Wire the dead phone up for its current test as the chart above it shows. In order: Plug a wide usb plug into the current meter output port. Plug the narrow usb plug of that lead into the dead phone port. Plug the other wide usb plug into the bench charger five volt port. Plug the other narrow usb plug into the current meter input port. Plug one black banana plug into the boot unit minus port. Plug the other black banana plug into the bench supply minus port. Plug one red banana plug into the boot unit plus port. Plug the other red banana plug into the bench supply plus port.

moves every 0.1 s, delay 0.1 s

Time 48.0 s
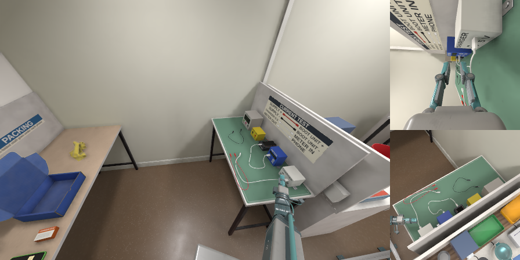C539 R640697372545510589511598484022e601678306

R474499536482495486500
R474499536482495486500
R474499536482494487500
R474499536482493487500
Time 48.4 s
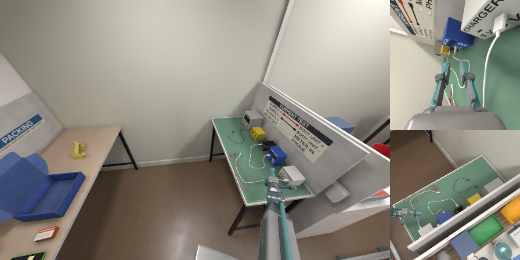C539 R631697384543522588529589464022e595672317

R474499536482492487500
R474500536482492487500
R475499536482492487500
R474500536482491488500
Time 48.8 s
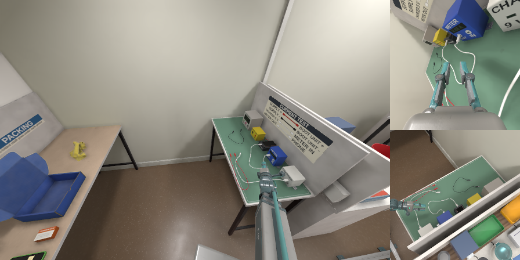C539 R623697397539534585545573450022e590667329

R473500536482490488500
R473500535483489489500
R473499535483489489500
R474499534483489490500
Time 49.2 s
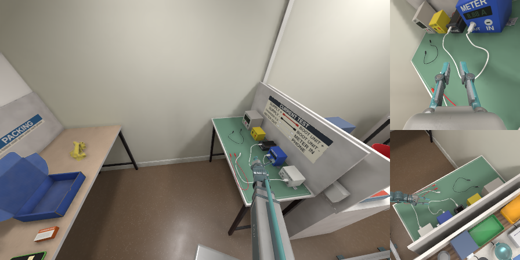C539 R614696409536546581561554442022e585662342

R475499534482489490500
R477502532482488490500
R479505530482488491500
R481510527482488492500
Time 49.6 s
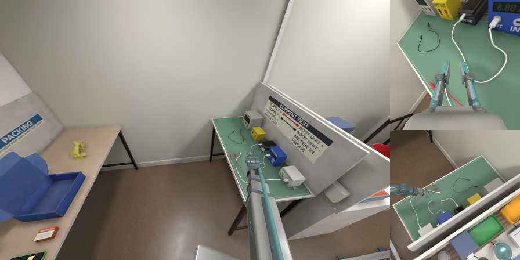C539 R605696420532559574574533442022e580657356

R483513524482488493500
R485517520481488493500
R487519517481488494500
R488520515482488495500
